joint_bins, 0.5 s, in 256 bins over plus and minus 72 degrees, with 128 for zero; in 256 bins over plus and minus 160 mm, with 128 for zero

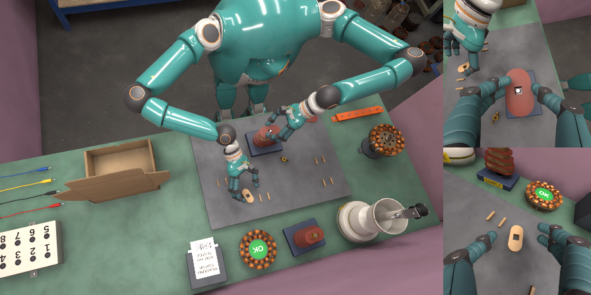R joints 82 77 -67 121 -139 51 -42, 590 -187 64, 73 25 -64, 48 -85 22, 67, tips 0 -43 146, 12 41 146, -12 42 147. L joints 117 54 -81 114 -72 49 -109, 409 -69 145, 1 -58 -81, -98 17 -13, 36, tips 0 32 145, 12 -17 145, -12 -26 147. Torso joints 437. Base. Camera 742 -404 1062, -31 15 -94, 23 97 8

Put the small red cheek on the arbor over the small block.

128 128 128 128 128 128 128 136 128 128 128 128 128 128 128 128 128 126 128 127 128 126 127 128 43 128 128 128 128 128 128 128 128 128 128 128 128 128
